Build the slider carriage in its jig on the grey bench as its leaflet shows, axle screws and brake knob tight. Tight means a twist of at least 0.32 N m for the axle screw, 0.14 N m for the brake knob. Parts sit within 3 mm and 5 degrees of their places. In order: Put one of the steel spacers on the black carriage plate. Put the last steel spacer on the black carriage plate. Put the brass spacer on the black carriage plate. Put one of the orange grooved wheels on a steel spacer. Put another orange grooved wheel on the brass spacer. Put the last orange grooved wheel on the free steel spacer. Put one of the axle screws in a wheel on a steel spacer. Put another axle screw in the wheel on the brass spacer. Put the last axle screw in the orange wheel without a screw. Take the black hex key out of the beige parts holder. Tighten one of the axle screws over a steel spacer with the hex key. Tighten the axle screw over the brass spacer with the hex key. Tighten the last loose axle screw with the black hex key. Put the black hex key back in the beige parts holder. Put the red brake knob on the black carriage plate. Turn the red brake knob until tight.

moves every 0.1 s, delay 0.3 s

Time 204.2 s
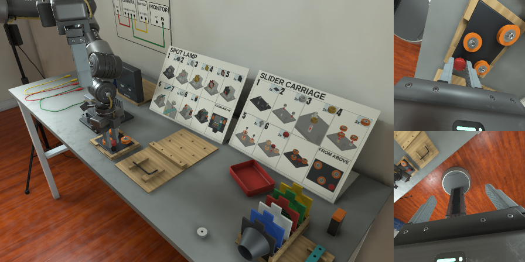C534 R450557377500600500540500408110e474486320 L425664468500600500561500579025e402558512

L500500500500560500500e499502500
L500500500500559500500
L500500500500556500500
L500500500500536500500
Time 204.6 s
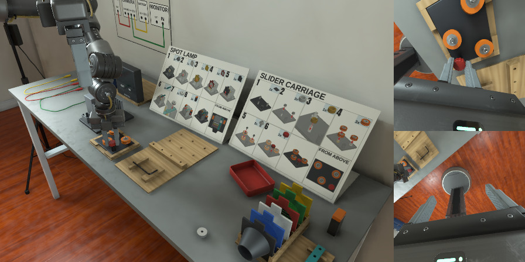C534 R450557377500600500540500408110e474486320 L425664468500600500600500505025e403556511

L500500500500515500500
hold
hold
L500500500500499499515
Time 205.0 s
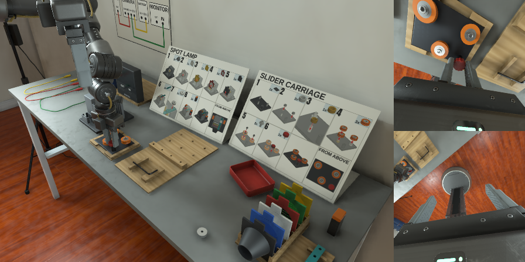C534 R450557377500600500540500408110e474486320 L425664468500600500584500445025e404555511

L500500500500499499509
L500500500500500500500
hold
L500500500500496500500
L500500500500476500500
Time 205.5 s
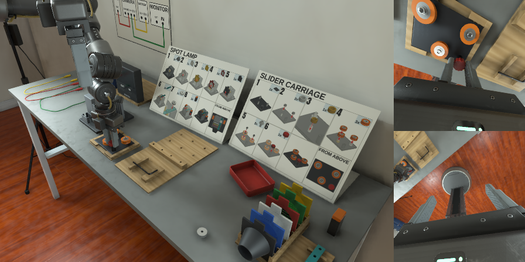C534 R450557377500600500540500408110e474486320 L425664468500600500583500445026e404555511

L500500500500455500500
L500500500500442499500
L500500500500440499500
L500500500500440500500e495506503
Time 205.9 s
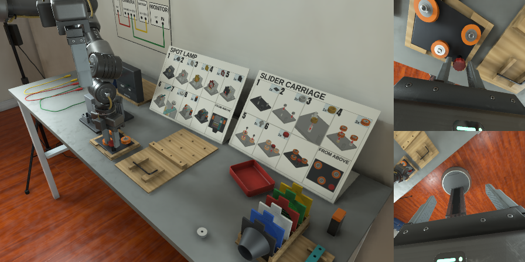C534 R450557377500600500540500408110e474486320 L425664468500600500589500455034e403556511

L500500500499440500500
L500500500500440500500
L499500500500441500500
L499500500500440500500
